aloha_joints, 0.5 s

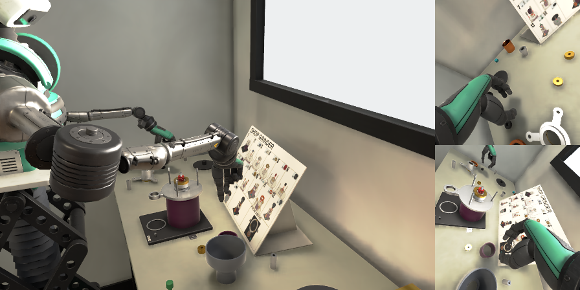R joints 59 62 -72 97 95 -49 -35, 482 -210 205, 0 0 -100, 50 86 0, 29, tips 15 25 125, 23 70 126, 6 69 126, -10 40 66, -21 39 60. L joints 1 44 -1 89 56 -52 -18, 468 404 96, 0 -1 -100, -97 25 0, 33, tips 15 -23 124, 24 -71 125, 6 -71 125, -10 -40 66, -21 -39 59. Torso joints 370. Base. Camera 172 -972 651, 34 87 -35, 93 -37 -2
[0.012, 0.775, -0.019, 1.552, 0.972, -0.913, -0.315, 0.35, 0.015, -0.023, 0.124, 0.024, -0.071, 0.125, 0.006, -0.071, 0.125, -0.010, -0.040, 0.066, -0.021, -0.039, 0.059, 1.038, 1.082, -1.256, 1.698, 1.650, -0.855, -0.604, 0.31, 0.015, 0.025, 0.125, 0.023, 0.070, 0.126, 0.006, 0.069, 0.126, -0.010, 0.040, 0.066, -0.021, 0.039, 0.060, 0.370, 0.000, 0.000, 0.000]

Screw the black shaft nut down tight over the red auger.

[-0.023, 0.702, 0.057, 1.490, 0.687, -0.859, 0.035, 0.35, 0.015, -0.023, 0.124, 0.024, -0.071, 0.125, 0.006, -0.071, 0.126, -0.010, -0.040, 0.065, -0.021, -0.039, 0.059, 1.038, 1.082, -1.257, 1.699, 1.649, -0.855, -0.603, 0.30, 0.015, 0.025, 0.125, 0.023, 0.070, 0.126, 0.006, 0.069, 0.126, -0.010, 0.040, 0.065, -0.021, 0.039, 0.060, 0.370, 0.000, 0.000, 0.000]
